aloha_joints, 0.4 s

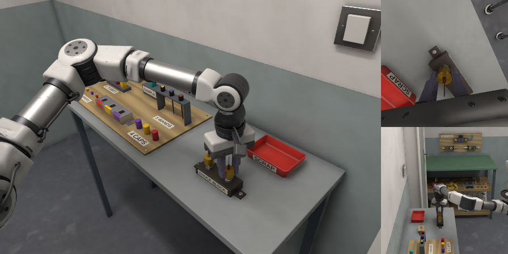R joints -31 110 95 99 71 82 -135, 722 -173 59, 0 0 -100, -93 36 0, 27. Torso joints 537. Base. Camera 314 -517 566, 53 63 -57, 74 -67 -5
[-0.536, 1.924, 1.655, 1.736, 1.232, 1.436, -2.363, 0.24, 0.537, 0.000, 0.000, 0.000]

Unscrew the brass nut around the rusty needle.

[-0.533, 1.930, 1.666, 1.731, 1.218, 1.428, -2.460, 0.33, 0.537, 0.000, 0.000, 0.000]
